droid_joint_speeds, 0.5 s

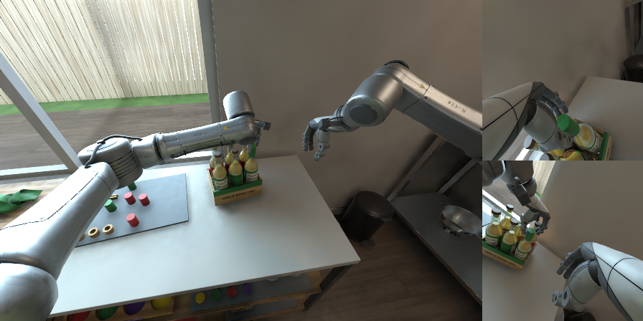R joints 60 66 -37 110 -114 82 -138, 605 -221 1132, 0 1 -100, 98 18 0, 35, tips 14 25 134, 26 76 136, 7 77 135, -11 44 71. L joints 73 28 -63 93 46 -76 59, 729 -37 1059, 0 0 -100, -95 32 0, 40, tips 14 -22 134, 26 -78 136, 7 -79 135, -11 -45 68. Torso joints 779. Base. Camera 142 -1 1487, 76 1 -65, 1 -100 0

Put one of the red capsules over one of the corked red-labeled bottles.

[0.01, 0.00, 0.00, 0.00, 0.00, 0.01, 0.00, 0.66, 0.000, 0.000, 0.000, 0.000, 0.000, 0.000, 0.000, 0.000, 0.000, 0.000, 0.000, 0.000, 0.06, 0.19, 0.16, 0.21, 0.14, -0.21, 0.03, 0.55, -0.001, 0.007, 0.000, 0.000, -0.008, 0.000, 0.000, -0.008, 0.000, 0.000, 0.001, 0.004, 0.000, 0.000, 0.000, 0.000]
